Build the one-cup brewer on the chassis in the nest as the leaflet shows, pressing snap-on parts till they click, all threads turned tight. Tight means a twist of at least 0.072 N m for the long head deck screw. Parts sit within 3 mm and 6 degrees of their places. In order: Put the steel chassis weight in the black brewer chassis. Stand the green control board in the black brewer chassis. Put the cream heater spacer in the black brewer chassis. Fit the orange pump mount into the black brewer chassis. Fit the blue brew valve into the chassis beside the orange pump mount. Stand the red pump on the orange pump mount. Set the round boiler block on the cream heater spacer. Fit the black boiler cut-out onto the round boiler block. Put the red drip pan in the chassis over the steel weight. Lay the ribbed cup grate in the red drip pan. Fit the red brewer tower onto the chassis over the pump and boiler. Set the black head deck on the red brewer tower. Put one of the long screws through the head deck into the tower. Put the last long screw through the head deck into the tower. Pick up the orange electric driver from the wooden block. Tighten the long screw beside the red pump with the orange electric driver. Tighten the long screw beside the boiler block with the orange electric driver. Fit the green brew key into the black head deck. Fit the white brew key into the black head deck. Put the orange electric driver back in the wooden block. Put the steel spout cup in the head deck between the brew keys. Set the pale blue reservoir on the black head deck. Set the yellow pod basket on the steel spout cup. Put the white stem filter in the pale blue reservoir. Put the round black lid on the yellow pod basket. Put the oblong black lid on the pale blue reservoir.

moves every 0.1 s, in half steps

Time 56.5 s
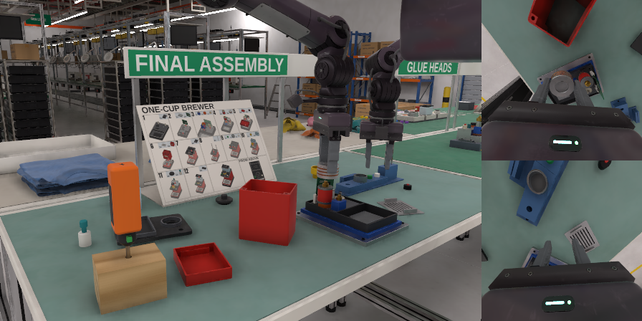C513 R601561525499600500595500470041e659449548 L553548471499600499491501600047e493452441

R595528571501536498500e605510471 L563508603503538499500e564504594
R594528573500536500500e595512465 L558512600503536499500
R595530571500536500500 L553514592501534498500
R591530569503534499500 L532516555501520498500
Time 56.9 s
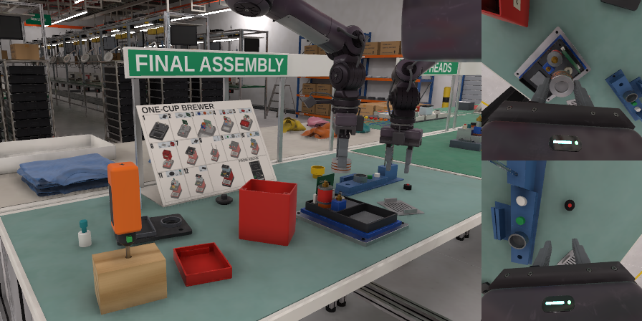C513 R623568542500600499583500444041e680451540 L566551494500600499519501598047e508453459

R582530561501530498500 L509516515
R549524535500520500500 L498510496
R514518511 L494502494502500501500
R498510499
